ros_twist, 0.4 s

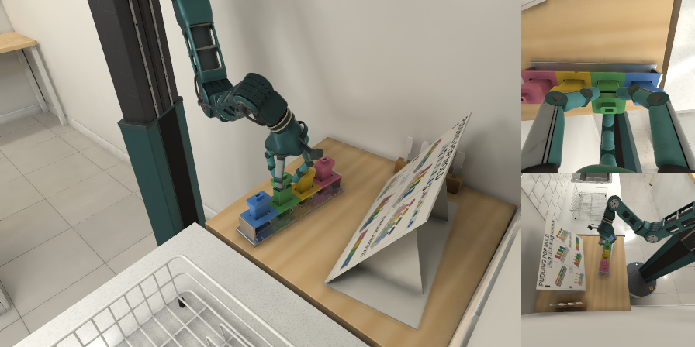R 418 -252 1039, -3 2 -100, -88 -47 2, 37, tips 0 -24 151, 20 12 150, -29 17 153. Base. Camera 599 -906 1549, -28 76 -59, 95 32 -5

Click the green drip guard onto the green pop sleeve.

twist: {linear: {x: 0.002, y: 0.000, z: -0.036}, angular: {x: 0.01, y: 0.03, z: 0.01}}
gripper: {position: 0.022}
thumb: {thumb_x: 0.000, thumb_y: 0.000, thumb_z: 0.000}
index: {index_x: 0.000, index_y: 0.000, index_z: 0.000}
middle: {middle_x: 0.000, middle_y: 0.000, middle_z: 0.000}
cmd_vel: {linear: {x: 0.000, y: 0.000}, angular: {z: 0.000}}
